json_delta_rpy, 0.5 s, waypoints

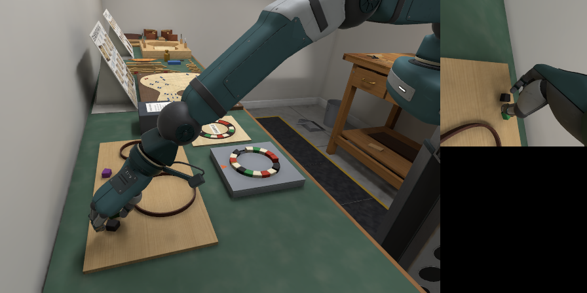R 664 475 35, 38 -16 -91, 38 93 0, 18, tips 15 23 125, 15 70 126, 6 43 74. Base. Camera 376 767 429, 23 -83 -51, -95 -31 6

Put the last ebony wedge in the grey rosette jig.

{"arm": {"position": {"x": -0.1, "y": 0.0, "z": -7.1}, "rotation": {"roll": -0.1, "pitch": -0.1, "yaw": -0.1}, "grip": 0.06, "thumb": {"thumb_x": 0.1, "thumb_y": 8.8, "thumb_z": 0.0}, "index": {"index_x": 0.5, "index_y": -9.8, "index_z": 0.2}, "middle": {"middle_x": -0.1, "middle_y": 0.0, "middle_z": 0.1}}, "base": {"forward": 0.1, "left": 0.0, "turn_left": 0.0}}
